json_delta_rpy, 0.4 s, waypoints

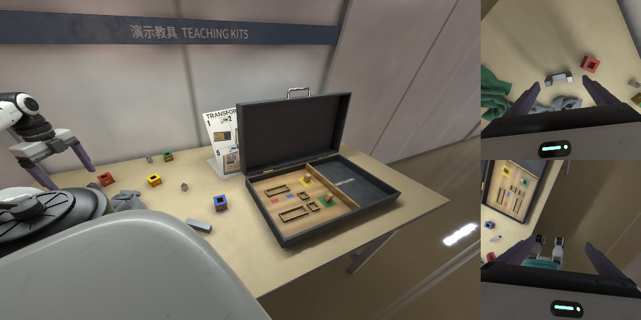R 426 -111 1235, 0 0 -100, 0 -100 0, 128. L -33 764 911, 0 0 -100, 76 66 0, 110. Base. Head 49 36. Camera 128 66 1295, 54 61 -58, 75 -66 0

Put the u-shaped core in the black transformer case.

{"right": {"position": {"x": 0.1, "y": 0.0, "z": -0.2}}, "left": {"position": {"x": -3.3, "y": -10.2, "z": -46.3}, "rotation": {"roll": 0.2, "pitch": 0.2, "yaw": 4.1}, "grip": 0.83}}
